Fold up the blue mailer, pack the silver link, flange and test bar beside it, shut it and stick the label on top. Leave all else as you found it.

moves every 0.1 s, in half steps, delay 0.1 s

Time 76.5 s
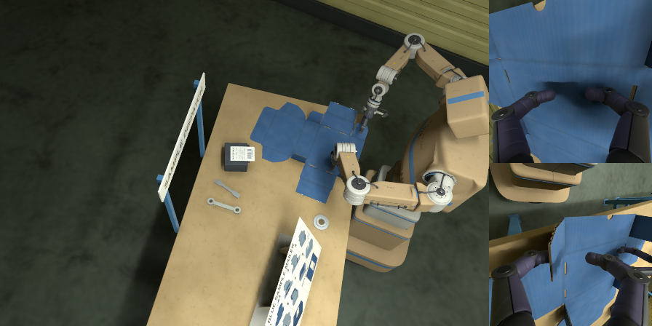C563 R668916515479584450467446423041t500471631i500528630e718841588 L636925480515592537465540415040t500528630i500472631e628844403

R478482443475500511500t500502499e496524495 Lt500506502
R474502433482500507500e472526482
R473518431
R476530444
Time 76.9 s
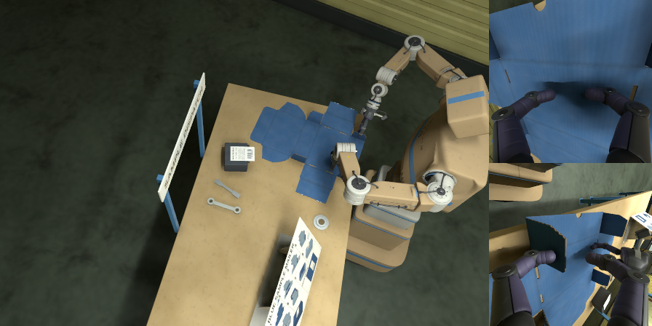C563 R664911506473572436472431433040t500471630i500528630e718845588 L636925480515592537465540415040t500529630i500472631e628844403

R485536460
R493530477
Rt500499500
R506484510
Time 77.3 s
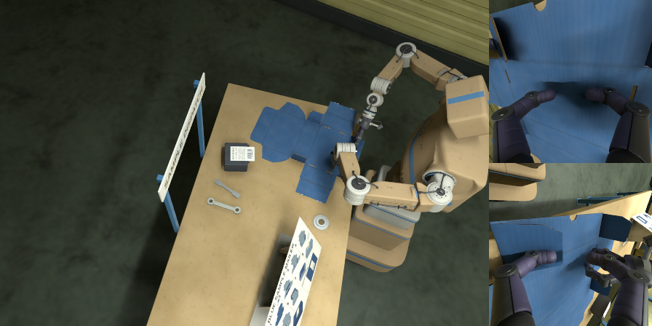C563 R660918495473571435472429435039t500473630i500528630e711851582 L636925480515592537465540415040t500529630i500472631e628844403

R516450541
R527432566504500499500
R536438580507498496500
R531456568507498496500
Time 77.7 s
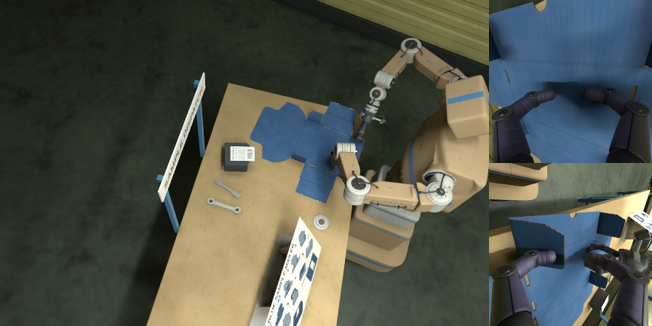C563 R663910503472571436472430434039t500472629i500528630e718846588 L636925480515592537465540415040t500529630i500472631e628844403

R516480534
R505494506503500497500 Lt500505502
R500498497
hold
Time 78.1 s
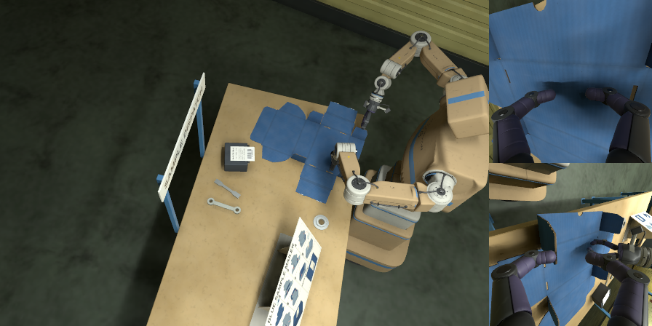C563 R667905512474574438472432432039t500472629i500528630e725841592 L636925480515592537465540415041t500529630i500472631e628844403

hold
Lt500505502
hold
R497498497e496496498
Re496494498 Lt500504502
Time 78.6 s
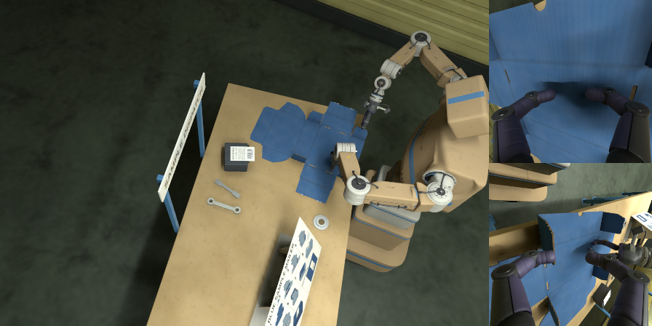C563 R667905512474574438471433431039t500472629i500528630e724840591 L636925480515592537465540415040t500528630i500472631e628844403

hold
hold
R520498483508498488500 L498494510507502496500t500509503i500495502
R540496466515496474500 L495474525509502495500t500515511i500489510
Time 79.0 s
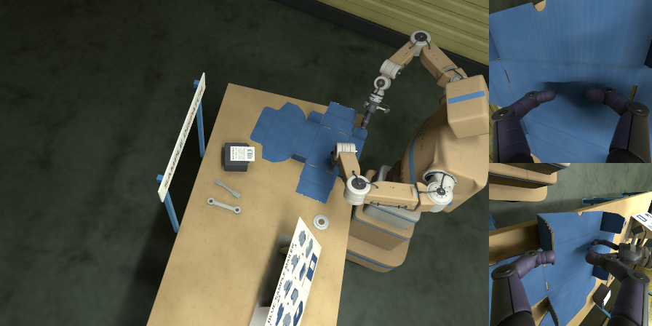C563 R666905512474574438471433431039t500472629i500528630e724840591 L636925480515592537465540415040t500528630i500472631e629844403

R546494458521496469500 L493460538512502495500t500519513i500489510
R547498460523496468500 L491458542510500497500t500506507
R541512462525496471500 L482472550509500498500t500498501
R530528464528496474500e416478429 L474488556507500496500t500496499
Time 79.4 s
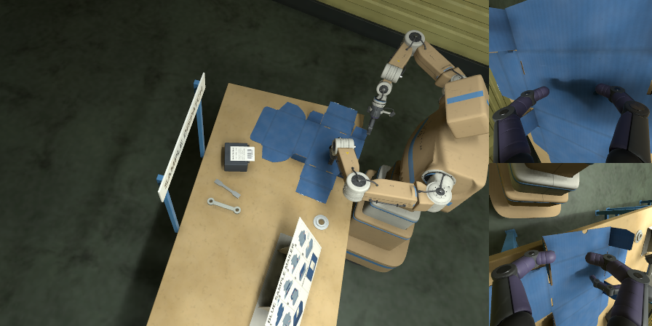C563 R675905505492585448461449423039t500472629i500528630e712834585 L634919487517589541466545417069t500546642i500460640e629842406

R513546468529496478500 L470496560506500498500t500498499
R499554474527494485500 L471500556507500499500t500499499
R491550484523494491500 L481510540
R485536492516496494500 L493522519
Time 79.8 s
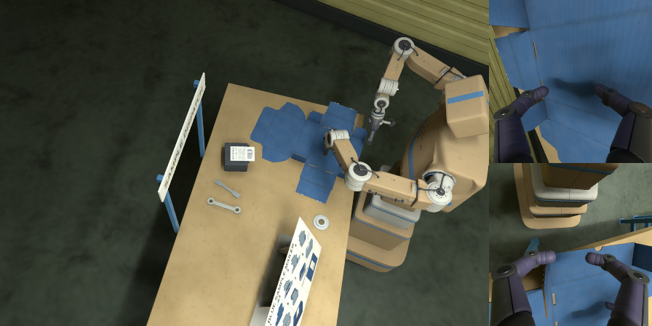C563 R679914499507594466457472414039t500472629i500528630e696832570 L627918500520587545466549420065t500541641i500460641e632842418

R489518496509498498500 L500528506
R494502500504500502500 L503528500
R487488506503500510500 L504522499t500503501
R475478511504500517500 Lt500506502
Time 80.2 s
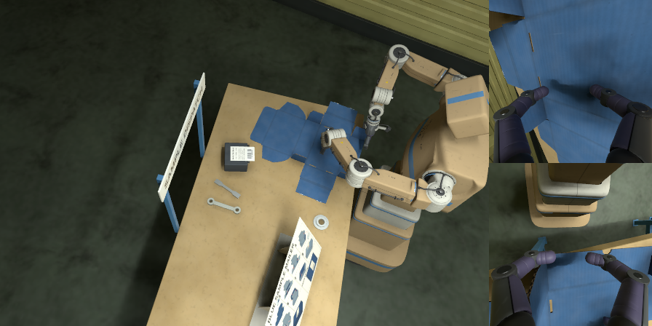C563 R676919498510596473458480411039t500472629i500528630e691833563 L626922502519587546466549420059t500535639i500460641e633844421

R470470515501500520500 Lt500509503
R469464516500502518500 L507512502t500512504
R466462516500500518500t500500501 Lt500514505
R463466515500500516500 Lt500515505
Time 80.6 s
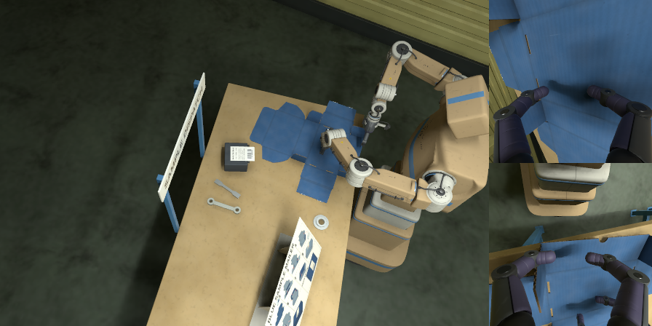C563 R670914501498597475460476411040t500472630i500528630e693829565 L626923503518587545466549420056t500532637i500460641e634845422

R459472516498500513500 Lt500516504
R454476520496500511500 Lt500517504
R453484522495498507500e510490512 Lt500518504
R452492520494498505500t500499500 Lt500519504e499508498
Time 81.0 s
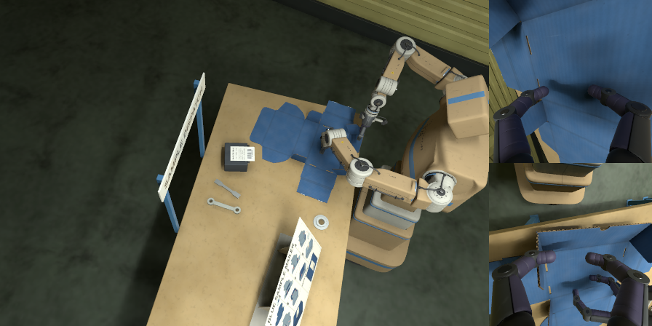C563 R662908504489596474462472412039t500472630i500528630e695826568 L626923503518587546466549420057t500533638i500460641e634845422

R450500521493498504500 Lt500519503
R450508521493498504500t500498501 Lt500520503
R453516522493500504500 Lt500520503
R460520518493500504500 L505510490t500520503
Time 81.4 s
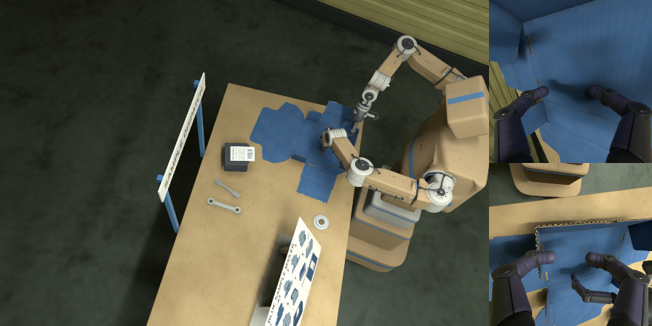C563 R652907509487595470463468413038t500473629i500528630e696826568 L626922503518587546466549420058t500535639i500460641e634844422

R478518511t500497502 L500484469t500521503
R494512502 L495454444t500521502
L500434435506508500500t500517501
Rt500496502 L513436441510516502500t500495500
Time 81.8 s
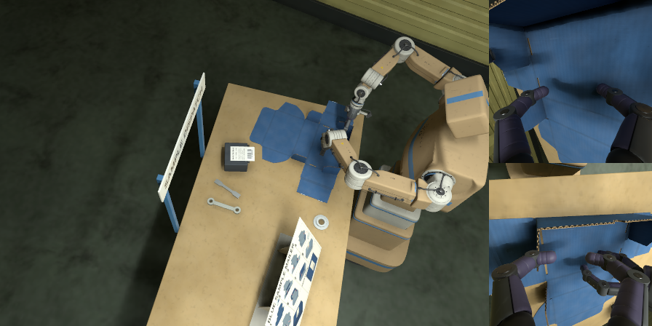C563 R646909512486594468463466414038t500473629i500528630e695828568 L625920500519587545466549420070t500547642i500460641e631842416

Rt500496502 L526452454512524505500t500487499
L535474467514530507500t500487499
Rt500497502 L540486479515534508500t500492499
Rt500497502 L541492484515534508500
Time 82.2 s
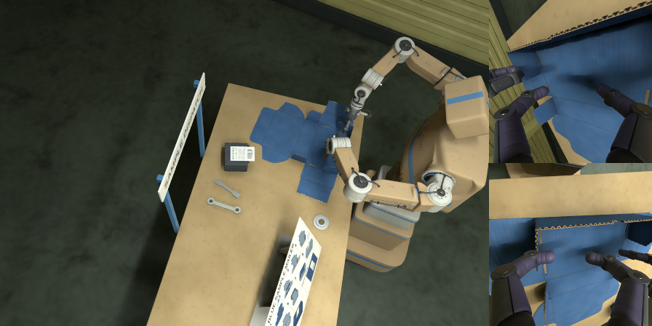C563 R646909511486594469464466413040t500471630i500528630e695827568 L629909489522584549452554430067t500544641i500460641e628838402

Rt500497503 L541494484516532510500e496500474
L541496484515530508500
Rt500498502 L541494484515532508500
L541496486515532508500
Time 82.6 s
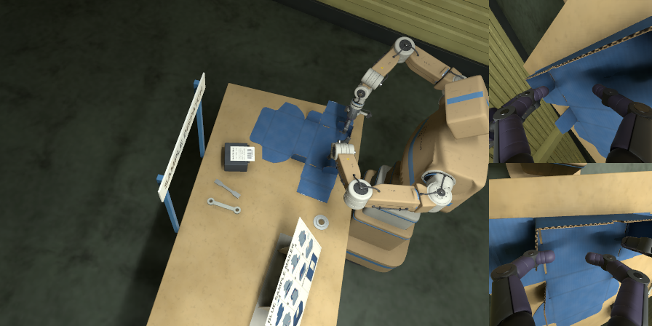C563 R646909511486594469464466413041t500471631i500528630e695827568 L637908485528580552434556450064t500540640i500460641e628838395

L543504492515532508500
L545514501514528507500
L540530519
L528542536502500499500
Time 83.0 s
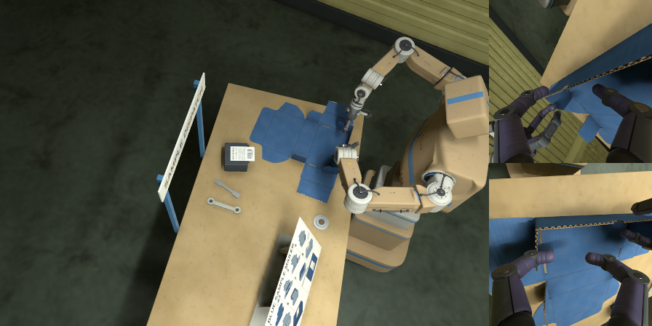C563 R646909511486594469464466413040t500471631i500528630e695827568 L646909484536577554422556472064t500540640i500460641e628840393

Rt500499501 L520546539495488494500
L513540531492480491500
L507530520491472487500
L503522513490470485500
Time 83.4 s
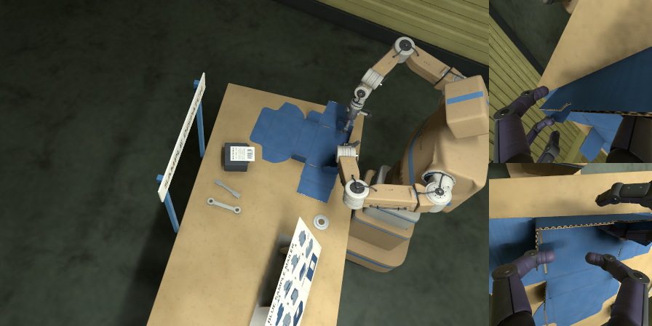C563 R646909511486594469464466413040t500472630i500528630e695827568 L650918491536576554426558466064t500540640i500460641e629847400

Rt500498501 L499518508490470485500
L501520507488472486500t500503501
L504516505491482489500
L507512502498492494500t500510503
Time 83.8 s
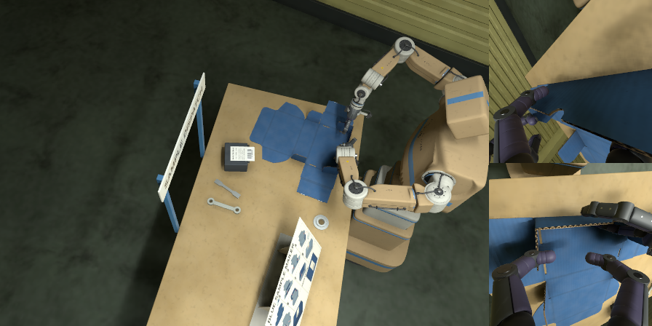C563 R646909511486594469464466413040t500472630i500528630e695827568 L649922493532577555441562448057t500533638i500460641e629851402

L507510499500498497500t500512504
Rt500497501 Lt500514505
R504500502496500501500t500504501i500495501 Lt500515504
R496470514496496501500t500505500i500495500 Lt500516504
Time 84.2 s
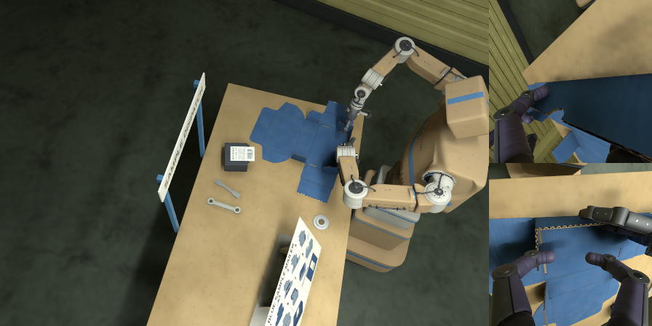C563 R646909511486594469464466413039t500472630i500528630e695827568 L649922494531577555444562445057t500533638i500460641e629851402

R478440529495494507500t500505500i500495500 Lt500518504
R444446537494494515500i500495500 Lt500519504
R419474537495494522500t500502500i500495500 Lt500520504
R405496536496496527500t500502500i500495500
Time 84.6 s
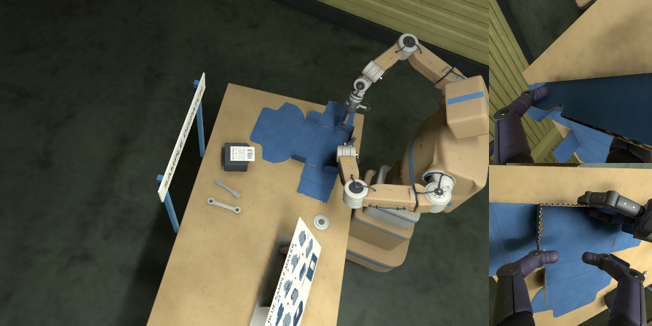C563 R642901515484593467468463413030t500477630i500523631e697824570 L649922494531578555444561445057t500534639i500460641e629851402

R400500537496498529500t500503500i500495500e488516489 Lt500520503
R402500536497498531500t500503500i500495500 Lt500521503
R400498537497498531500t500504500i500495500
R402500536496498529500t500504500i500495500 Lt500522503
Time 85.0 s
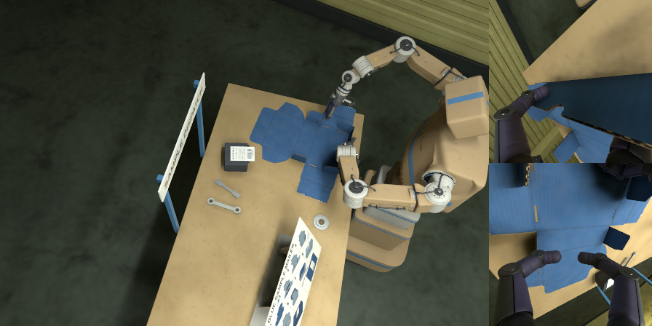C563 R619900524466586463479455413020t500480630i500517631e695827567 L649921494531578555443561445058t500534639i500460641e629851402

R402504536496498529500t500504500i500495500 L506514498
R415518530498498528500t500504500i500495500 Lt500523502i500499500
R432534521499500524500t500504500i500495500
R460552508500500516500t500504500i500495500 Lt500523502i500498500
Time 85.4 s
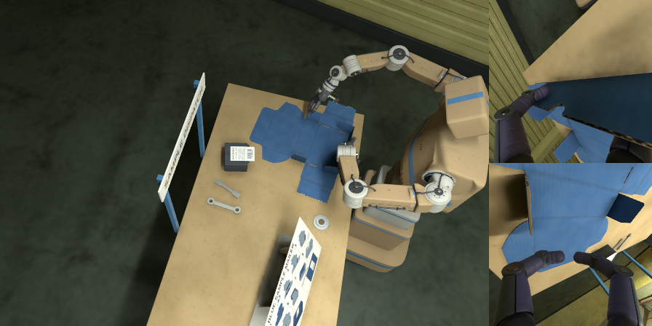C563 R599901531452578459491449414010t500485630i500511631e689834560 L650921494531578555443561445058t500535639i500461641e629851402

R489564496t500504500i500495500
R505568490t500504500i500496500 Lt500523502
R512562490500502503500t500505500
R525540489t500505500
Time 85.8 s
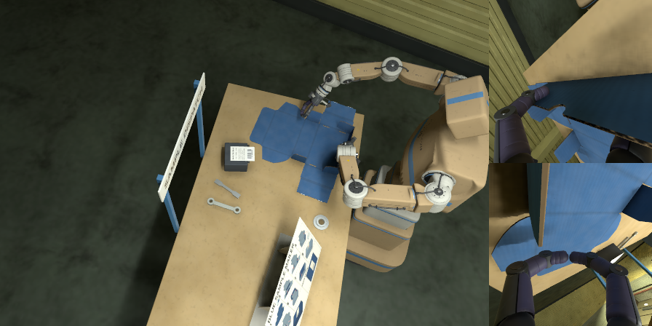C563 R594914531447574459494449414000t500490631i500506631e687845553 L650921494531578555443561445059t500536638i500461641e629851402

R536514490500500503500t500503499 Lt500523503
R540488492499496514500t500502498i500495498 Li500498501
R538472492499490527500i500495497e549498576
R536466490499486535500e551504569
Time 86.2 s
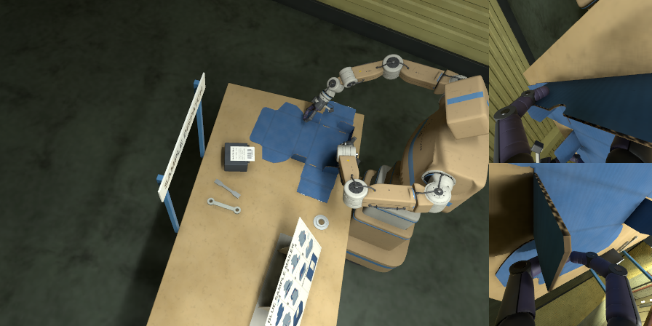C563 R599918530444572459497448414000t500492631i500506631e692847563 L650921494531577555443562445060t500536638i500460641e629851402

R539466488497484537500 Li500498500
R542472488499482535500 Lt500524503
R542474488499482535500
R545480488500480534500
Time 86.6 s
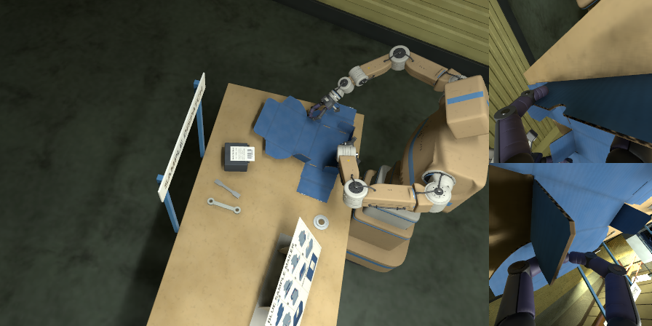C563 R606911528432556452520450415000t500491631i500504631e703848576 L650921494531577555444562445061t500536638i500459642e629851402

R546484487501478536500 Li500499499
R549488487503476534500
R551492486503476531500 Lt500525502
R551498486505474530500t500502498i500497498
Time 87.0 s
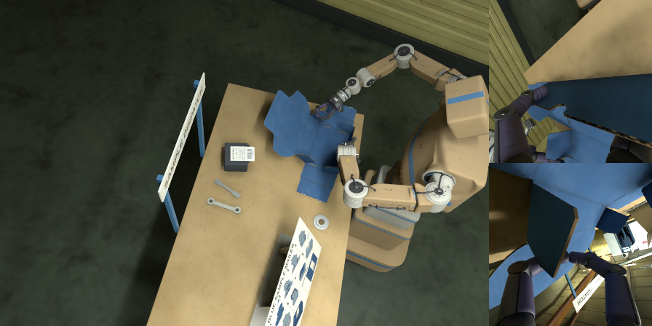C563 R614907525429539442544460419000t500491631i500504631e712853583 L650921494531578555444562445060t500536639i500460641e629851402

R549504487506474529500 Li500499500
R549508487506472529500
R551512489508472528500
R549518490509472526500
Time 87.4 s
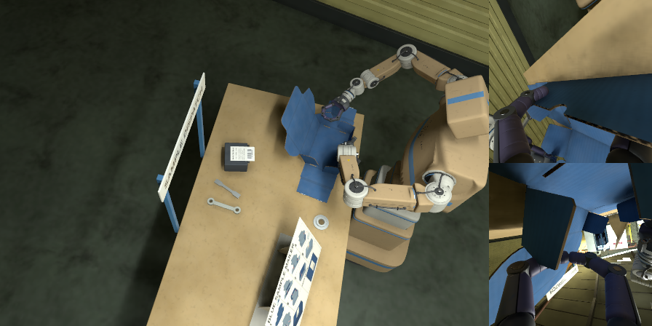C563 R623906523433527430565476428000t500491630i500504630e717856585 L650921494531578555443561445061t500537639i500460641e629851402

R548522491511472525500 Lt500526503
R545524491511470525500
R540524492511472522500
R529520494508482512500
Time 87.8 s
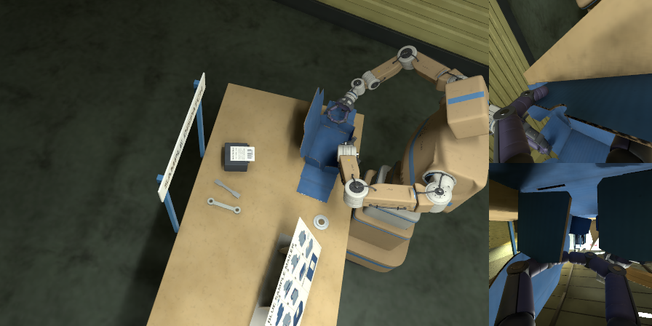C563 R633909521444521420581496442000t500491630i500504630e719858585 L650921494531578555443561445061t500537639i500460641e629851402

R513512497503492503500 Lt500526502i500500501
Rt500505497i500494496 Li500500501
Rt500512493i500485489 Li500500501
R505508496t500517488i500477481 Li500500499
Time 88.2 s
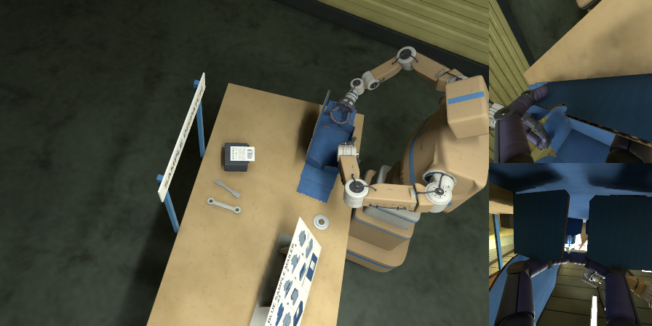C563 R636910521449521417586503448000t500491630i500504630e718859585 L650921494531578555444561445061t500537639i500460642e629851403

R504512492t500517488i500477481 Li500500499
R504516486
R504518483 Lt500527502
R506520482
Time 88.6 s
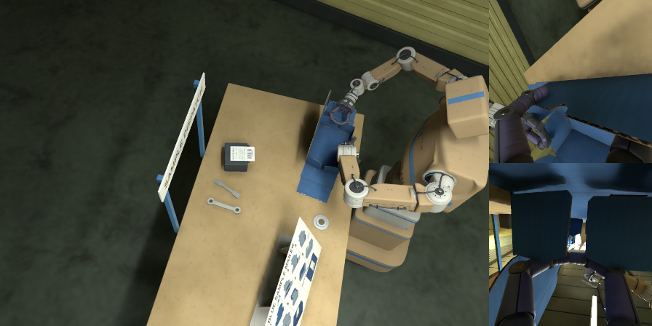C563 R636910520449521416586503449000t500493629i500503629e718859584 L650921494531578555444561445060t500537639i500460641e629851402

R504520483
R506520485
R505520490
R508522494
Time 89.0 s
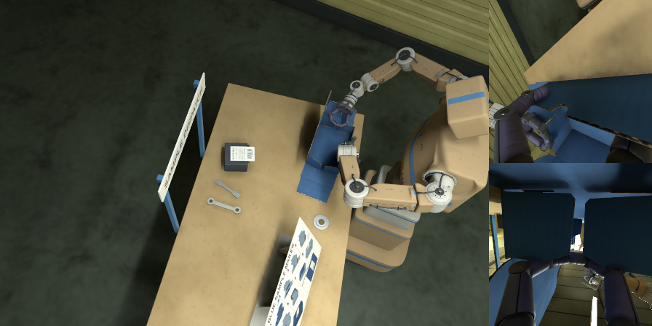C563 R635911517449521417586503449000t500493629i500503630e717859584 L650921494531578555444562445061t500537639i500460641e629851403

hold
hold
hold
L503516495507512505500t500503499i500512489
